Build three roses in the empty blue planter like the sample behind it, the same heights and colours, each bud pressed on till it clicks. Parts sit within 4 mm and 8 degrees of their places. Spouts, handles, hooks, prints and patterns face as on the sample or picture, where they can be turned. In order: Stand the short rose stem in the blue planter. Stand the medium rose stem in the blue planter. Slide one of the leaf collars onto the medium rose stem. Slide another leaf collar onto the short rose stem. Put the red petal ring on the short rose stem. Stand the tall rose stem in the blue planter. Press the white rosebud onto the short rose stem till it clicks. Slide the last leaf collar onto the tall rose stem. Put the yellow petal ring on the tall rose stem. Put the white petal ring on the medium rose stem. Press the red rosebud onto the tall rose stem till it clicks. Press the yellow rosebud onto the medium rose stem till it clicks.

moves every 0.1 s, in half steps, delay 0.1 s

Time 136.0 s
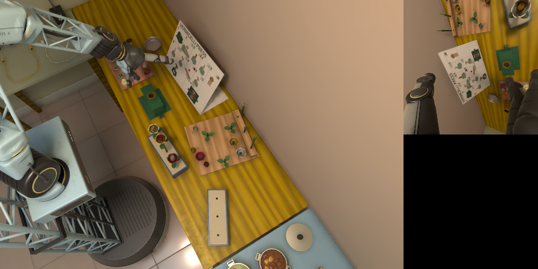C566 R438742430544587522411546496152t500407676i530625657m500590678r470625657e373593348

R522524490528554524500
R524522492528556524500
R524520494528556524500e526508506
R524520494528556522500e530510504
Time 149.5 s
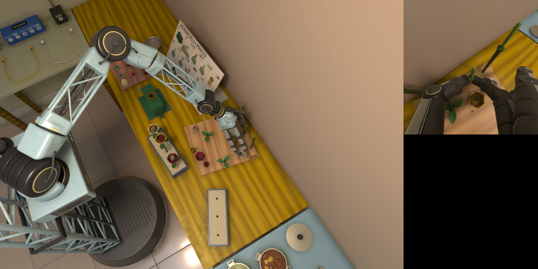C566 R541817390565573481477495403003t500484675i530606671m500511678r470606671e414687417

R482488432
R480486412
R474486398500500500500e570420416
R472488392
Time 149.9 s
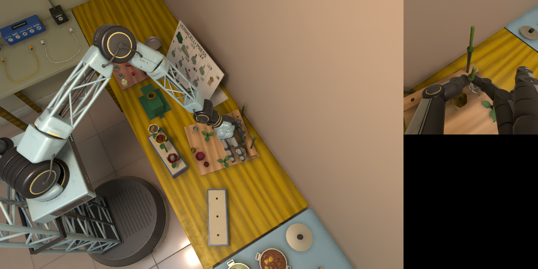C566 R538815374566573480476495403003t500484675i530606671m500511678r470606671e423674406

R472490392
R472492390
R472492390
R472494390
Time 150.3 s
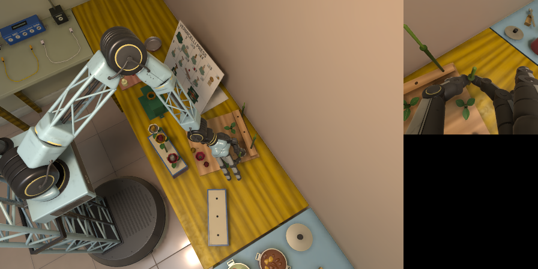C566 R531813351566573480476495403003t500484675i530606671m500511678r470606671e437660387

R472496390e546472414
R472498388e542478416
R472498388e542482414
R472498390e540484412
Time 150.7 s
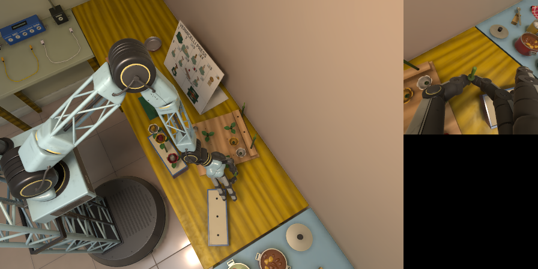C566 R525812325566573480476495403003t500484675i530606671m500511678r470606671e450653364

R472500388e538488410
R470500388e534494410
R470502390e532496410
R472502390e530500410
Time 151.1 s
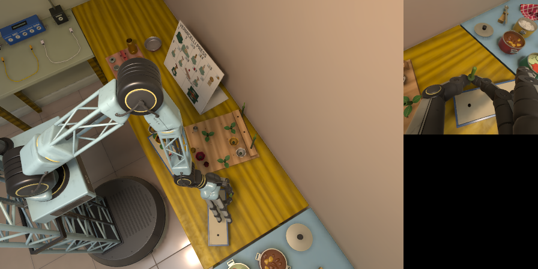C566 R519812304566573480476495403003t500484675i530606671m500511678r470606671e456651350

R472504390e526502410
R472506394e524508412
R474508402e520510418
R478510420
